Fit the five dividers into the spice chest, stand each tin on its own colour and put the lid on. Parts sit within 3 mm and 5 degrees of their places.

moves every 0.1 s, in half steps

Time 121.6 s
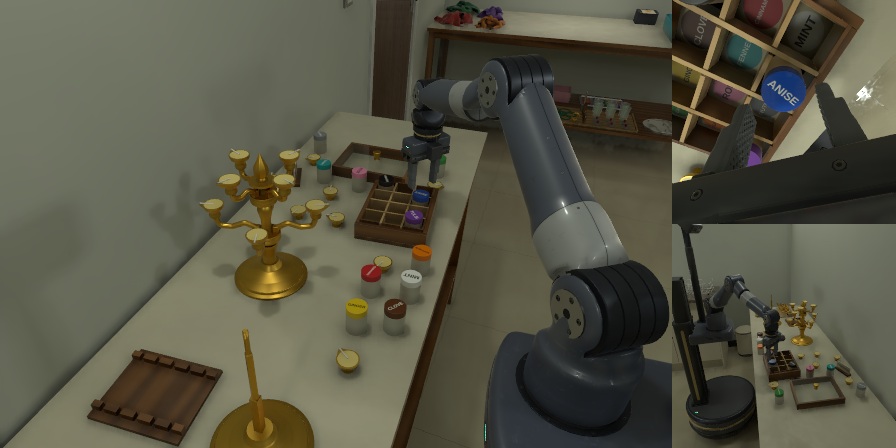C534 R556658523500600500589500546058e574569446

R501474498
hold
hold
hold
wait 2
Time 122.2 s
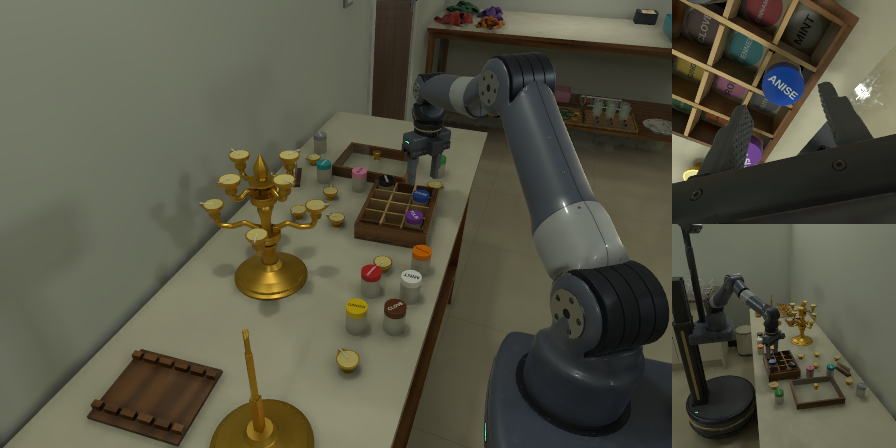C534 R556656523500600500589500546058e574568446

B500498500
B499494500
B499487500
B498479500
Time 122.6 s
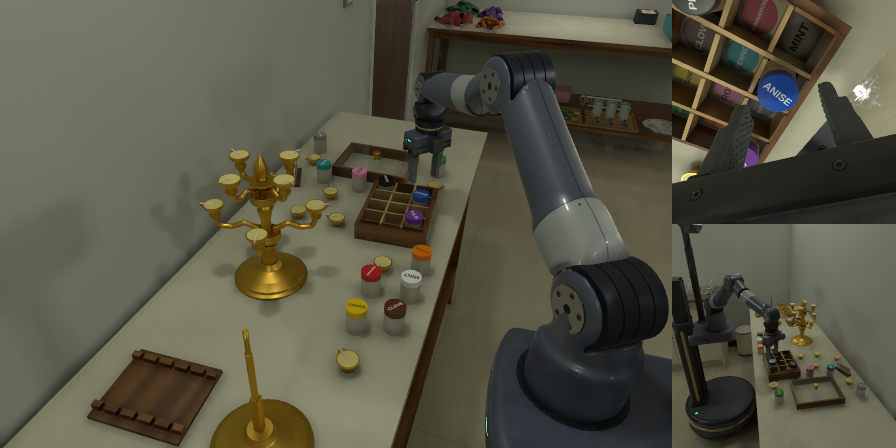C534 R557656526500600500589500546058e575568448

B497472500
B497466500
B496460500
B496455500
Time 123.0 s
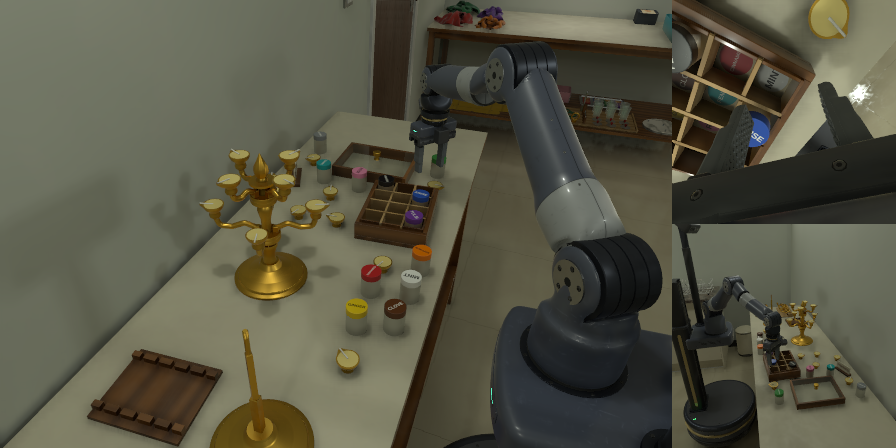C534 R563656541501600500589499546058e580568462

B495449500
B495444500
B494439500
B494436500
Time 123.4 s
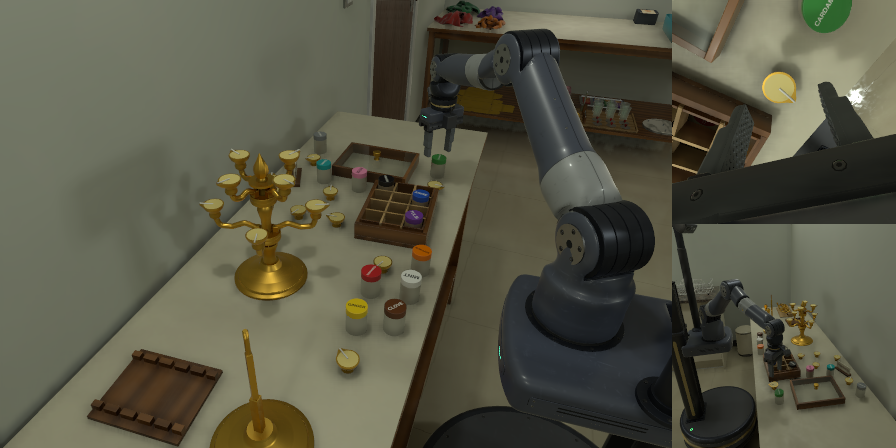C534 R573656564501600500589500546058e590568484

B494433499
B494432499
B493430500
B493429500
